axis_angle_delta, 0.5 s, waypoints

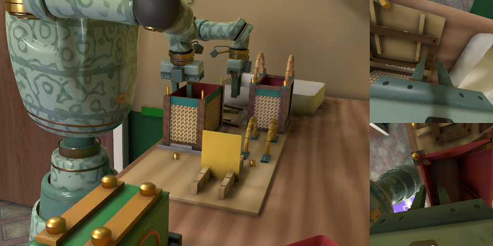R 316 66 102, -1 18 -98, 100 6 0, 28. L 383 372 70, -1 0 -100, -5 100 0, 30. Base. Camera 753 -988 406, -36 88 -31, 92 39 3

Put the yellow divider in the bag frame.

right position: 0.0 0.0 2.3; rotation: -0.08 -0.82 0.57 0.1
base: 0.0 0.0 0.0
